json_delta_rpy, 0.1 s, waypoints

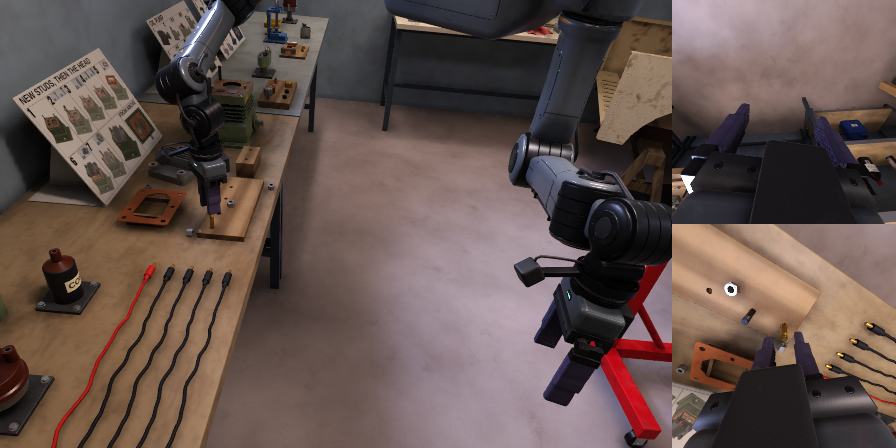R 388 -312 81, 0 0 -100, 19 98 0, 30. L 361 441 193, 13 -4 -99, 87 48 9, 94. Base. Camera 880 488 673, -63 -54 -57, -69 72 8

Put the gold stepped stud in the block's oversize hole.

{"right": {"position": {"x": 0.1, "y": 0.1, "z": -25.1}, "rotation": {"roll": -0.1, "pitch": -0.2, "yaw": -0.1}, "grip": 0.21}, "left": {"position": {"x": -0.1, "y": 0.1, "z": 0.1}}, "base": {"forward": -0.1, "left": 0.5, "turn_left": 0.0}}
